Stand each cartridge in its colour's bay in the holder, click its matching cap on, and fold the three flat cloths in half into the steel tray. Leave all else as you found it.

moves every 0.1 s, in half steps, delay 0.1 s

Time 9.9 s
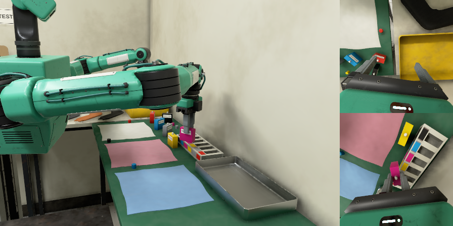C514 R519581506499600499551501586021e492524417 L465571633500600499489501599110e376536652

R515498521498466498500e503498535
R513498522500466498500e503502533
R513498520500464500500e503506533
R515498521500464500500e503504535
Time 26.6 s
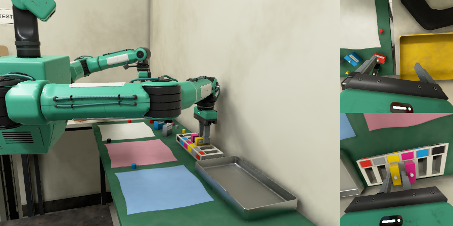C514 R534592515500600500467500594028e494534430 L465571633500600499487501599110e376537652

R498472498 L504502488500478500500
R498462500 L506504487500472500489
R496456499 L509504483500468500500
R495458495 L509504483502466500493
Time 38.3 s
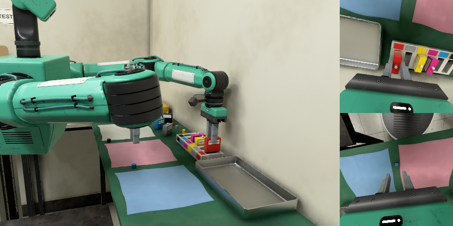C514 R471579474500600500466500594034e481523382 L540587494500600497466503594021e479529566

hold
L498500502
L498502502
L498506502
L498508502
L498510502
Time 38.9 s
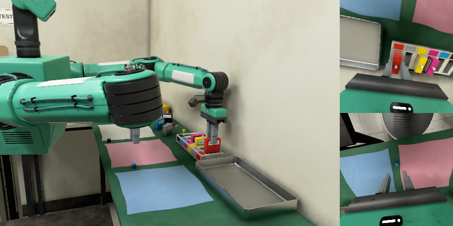C514 R471579474500600500466500594034e481523382 L540588494500600497466503594021e479529566

L498512502
L498514502
L498514502
L498514502
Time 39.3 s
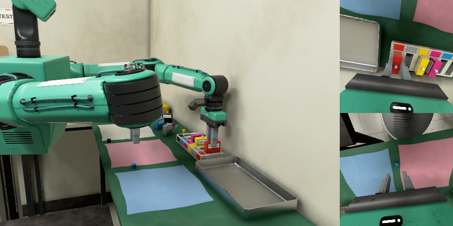C514 R471579474500600500466500594034e481523382 L540591494500600497466502594021e479531566

L498510502
L498506502
hold
hold
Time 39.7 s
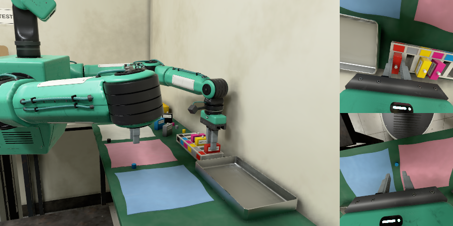C514 R471579474500600500466500594034e481523382 L540593494500600497466503594021e479532566

hold
L498498502500500500510
L498498502500500500507
hold
hold
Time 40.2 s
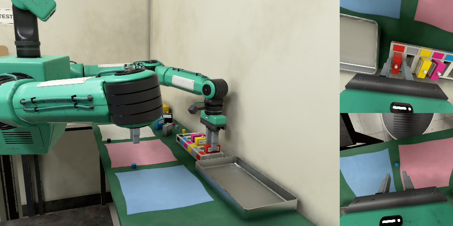C514 R471579474500600500466500594034e481523382 L540593494500600497466502594028e479532566

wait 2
L498490500
L498480500e499488496
L496466501e498480498
L495456503e498478498
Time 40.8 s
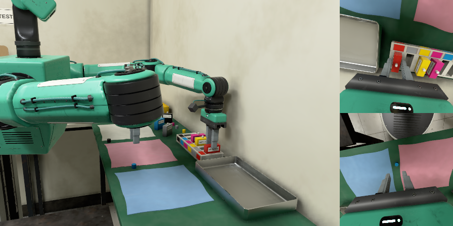C514 R471579474500600500466500594034e481524382 L540588494500600497466502594028e479530566

L492450511500498498500
L484454524500494500503
L470470548500486500500
L457488570500478500500
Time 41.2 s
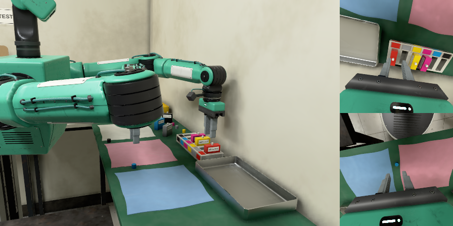C514 R471579474500600500466500594034e481524382 L536581501501600498459502591031e477525573

L449498583500474500500e474492591
L449498583500474500500e468492590
L449498581500476502500e467496582
L449500583502476502503
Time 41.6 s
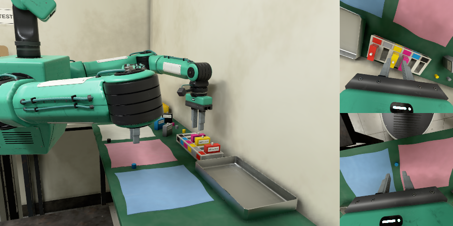C514 R471579474500600500466500594034e481524382 L527581517501600497445503583031e470523593

L449500583502474502500
L449500583502474502500
L449500581502476500500
L449500581500476500504e446500573
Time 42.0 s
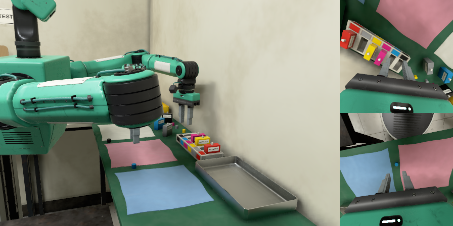C514 R471579475500600500466500594034e481524382 L516581535501600499430502571034e460523610

L449500581500474502500e443496568
L449498581502474502500
L449498579502476502500
L452500576502476500500
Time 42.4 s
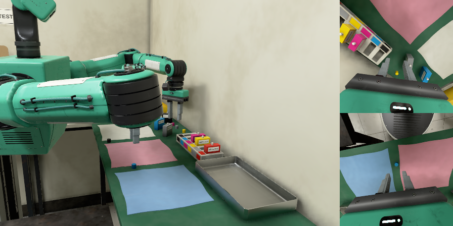C514 R471579475500600500466500594034e481524382 L504581555501600499416501555038e446523625

L463514557502482500500
L476526535500490500503
L490526515500494502500
L495516503
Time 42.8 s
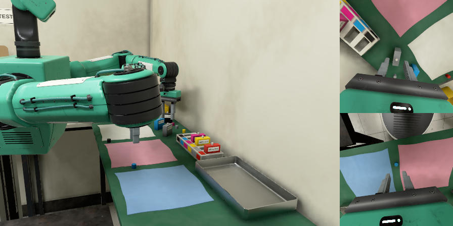C514 R471579475500600500466500594034e481524382 L500586561500600499412501548041e438526632

L498506500
hold
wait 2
L498498498
L499500496
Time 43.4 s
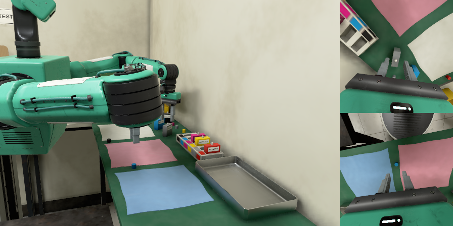C514 R471579475500600500466500594034e481524382 L500587562500600499412500548041e438527632

hold
L498498498
hold
hold
L498502500
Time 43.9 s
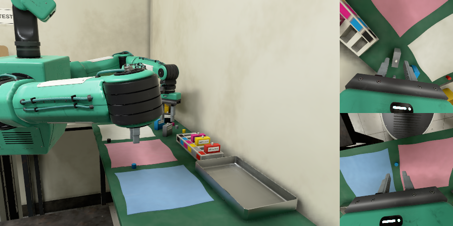C514 R471579475500600500466500594034e481524382 L500587561500600499412500548041e439527632

L500508500
L502518500
L502524500e507504495
L500526500
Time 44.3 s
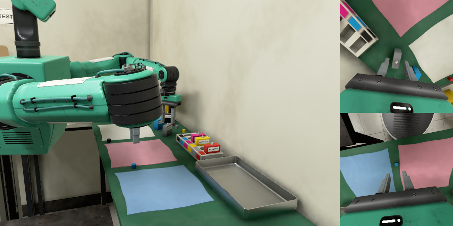C514 R471579475500600500466500594034e481524382 L500591561500600500412500548041e439528632

L498522500500502498500
L498518500
L498512500500500500500
hold
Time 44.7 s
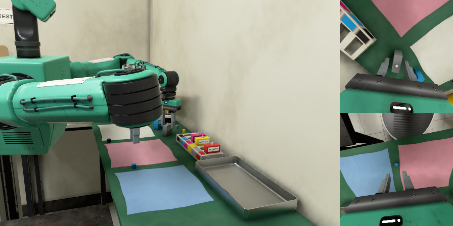C514 R471579475500600500466500594034e481524382 L500595562500600500413500549041e439529632

hold
hold
L498498500500500500495
hold
L498498500500500500495
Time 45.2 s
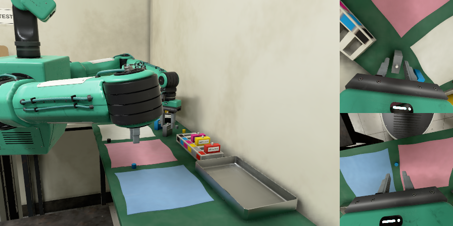C514 R471579475500600500466500594034e481524382 L500595562500600500413500549036e439530632

hold
L498498498500500500495
hold
L498498500500500500495
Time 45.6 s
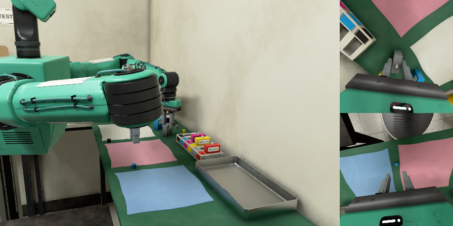C514 R471579475500600500466500594034e481524382 L500595562500600500413500549027e439530632

hold
L498498500500500500495
hold
hold
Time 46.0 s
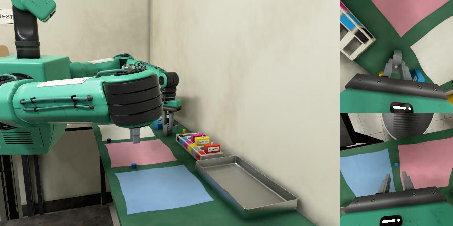C514 R471579475500600500466500594034e481524382 L500595562500600499413500549021e439530632

hold
L498486498
L498472498
L498450500
L498434500
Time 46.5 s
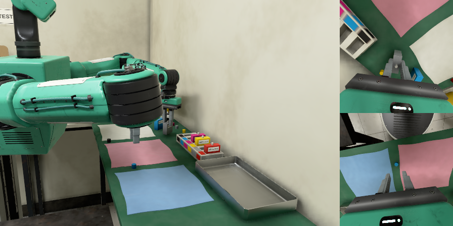C514 R471579475500600500466500594034e481524382 L500589562500600499413500549021e439528632

L501424494502502498500
L506426485502506500500e515464482
L525448457500514500500
L543474430500524500500
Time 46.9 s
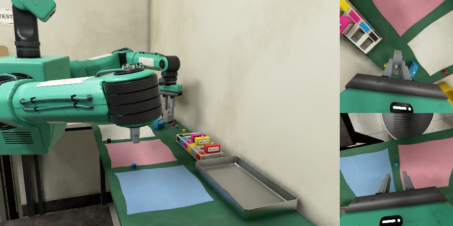C514 R471579475500600500466500594034e481524382 L503575557500600500415501553021e442521628

L553492415500530500500
L554496411498530500500
L552498411498530500500e567496421
L552498413498532498500e561498420
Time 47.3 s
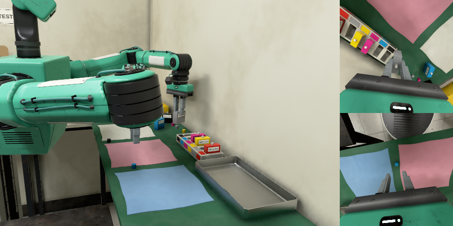C514 R471579475500600500466500594034e481524382 L515574539499600499429500571021e457520612

L554498413498532498500e557502416
L554500413498530500500e554508413
L554498413498530500500e551506407
L554498413498532498500e545504404
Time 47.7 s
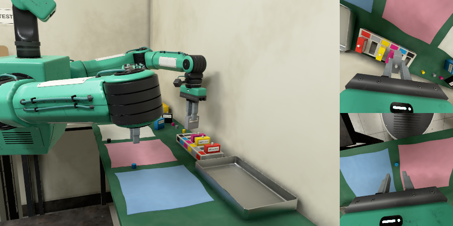C514 R471579475500600500466500594034e481524382 L527574520499600498448501585021e469520593

L551500415498532498500
L548506422498528498500
L532522450498518498500
L513538482
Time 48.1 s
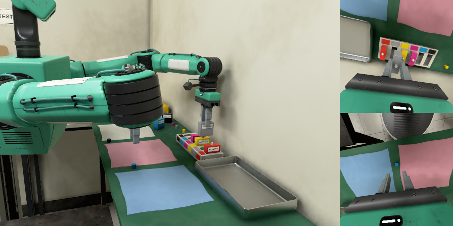C514 R471579474500600500466500594034e481524382 L537577504499600498466502594021e476523576

L502544500
L497540504
L498530502
L498516500
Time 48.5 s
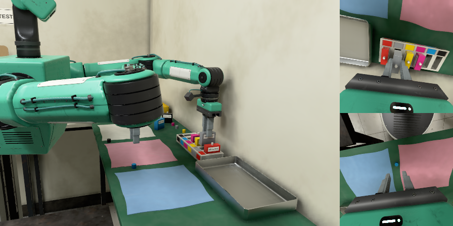C514 R471579474500600500466500594034e481524382 L537586503500600497466502594021e476528576

L498506500
hold
hold
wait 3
L497496504
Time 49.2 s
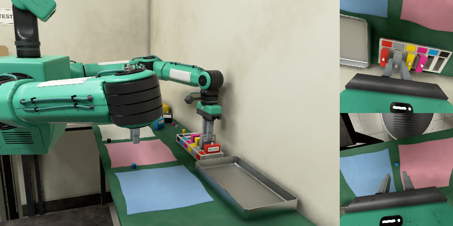C514 R471579474500600500466500594034e481524382 L537587503500600497466502594021e477529576

hold
hold
hold
L498500500
hold
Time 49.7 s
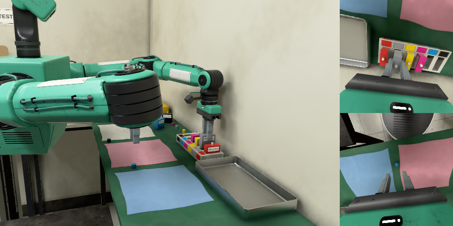C514 R471579474500600500466500594034e481524382 L537587504500600497466502594021e477529576

L496502501
L496504501e500500498
L498506500e501498494
L498508500
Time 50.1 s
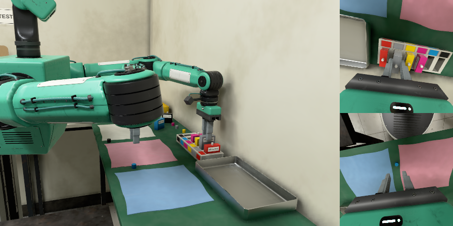C514 R471579474500600500466500594034e481524382 L537588504500600497466502594021e477528576

L498512502
R498498502 L496516501
L496516499
L496516499
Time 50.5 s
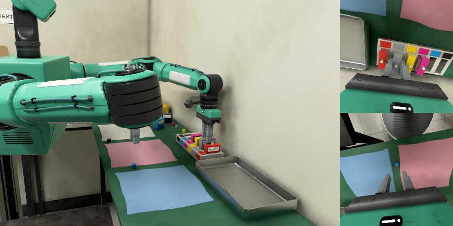C514 R471579475500600500466500594034e481524382 L537591504500600498466502594021e477530576

L498512500
L498506502
hold
L496500501
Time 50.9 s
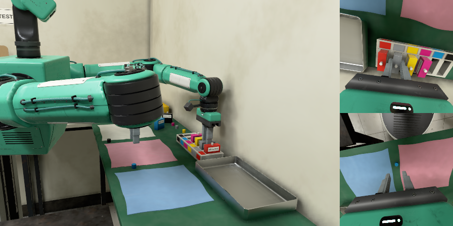C514 R471579474500600500466500594034e481524382 L537593504500600497466503594021e477531576

hold
hold
L498500502500500502510
L498500502500500502505
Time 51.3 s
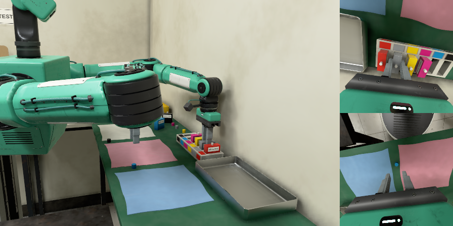C514 R471579474500600500466500594034e481524382 L537593504500600497466502594030e477531576

hold
hold
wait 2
L498490500
L498480500
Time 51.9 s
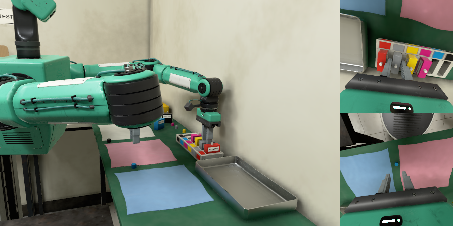C514 R471579475500600500466500594034e481524382 L537593504499600497466502594026e477531576

L496466501
L495454503
L492448513500498500500
L482454528500494500503
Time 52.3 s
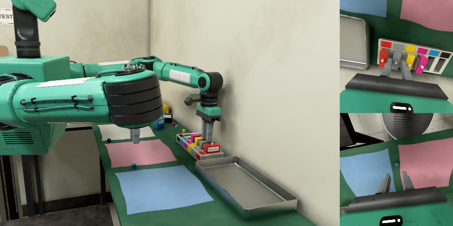C514 R471579474500600500466500594034e481524382 L537586504499600497466502594026e476527577

L468470554500488500500e482478554
L454490578502484500500
L448498589500482500500
L448500589500482500500
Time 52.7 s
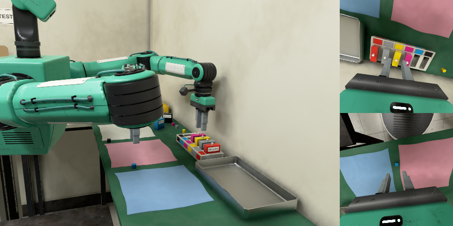C514 R471579475500600500466500594034e481524382 L529581517500600498457502590029e470524593

L448500587502482500500
L449500585502482502504e452494578
L448498587500482502500
L448498587500482500500
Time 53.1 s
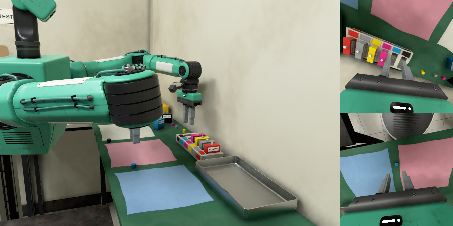C514 R471579475500600500466500594034e481524382 L519581536500600498445502584033e458523612

L449498585502482500500
L449498585502482502503
L449498585502480502500
L449498585502480500500e430504560
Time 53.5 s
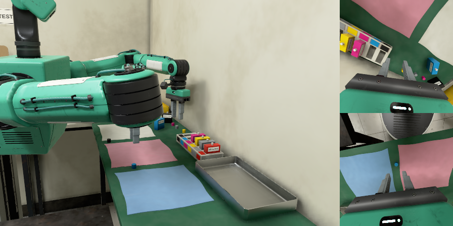C514 R471579475500600500466500594034e481524382 L506581557500600499433501574036e444525627

L449498585502482500500e429502554
L449498585502482502503e425504551
L449500583500482502500
L451502580500482500500
